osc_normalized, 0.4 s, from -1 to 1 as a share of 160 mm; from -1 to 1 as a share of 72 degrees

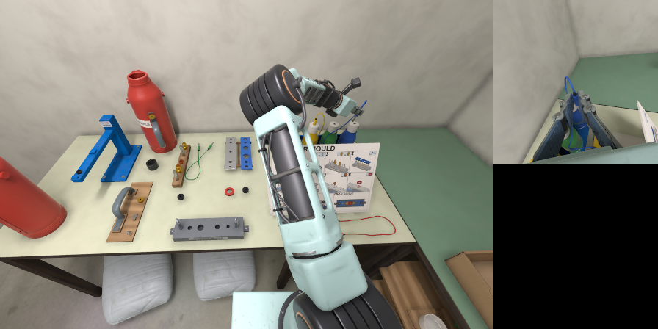R 721 -312 330, 41 -78 -47, -89 -46 -1, 13. Base. Head 0 47. Camera 0 135 782, 68 0 -73, 0 -100 0

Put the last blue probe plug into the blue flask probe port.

[0.256, -0.287, -0.154, -0.077, -0.045, 0.029, 1.00, 0.000, 0.000, 0.000, 0.000, 0.000]
